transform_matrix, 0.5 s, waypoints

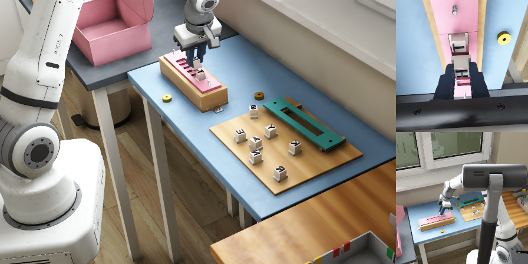R 416 421 106, -14 32 -94, -91 -42 -1, 19. Camera 398 -949 877, 0 81 -59, 99 -7 -9
matrix: 0.392 -0.909 -0.138 0.416 -0.853 -0.416 0.316 0.421 -0.345 -0.006 -0.939 0.106; gripper: 0.019

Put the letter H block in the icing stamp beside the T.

matrix: 0.386 -0.913 -0.134 0.417 -0.853 -0.408 0.325 0.424 -0.352 -0.011 -0.936 0.086; gripper: 0.013
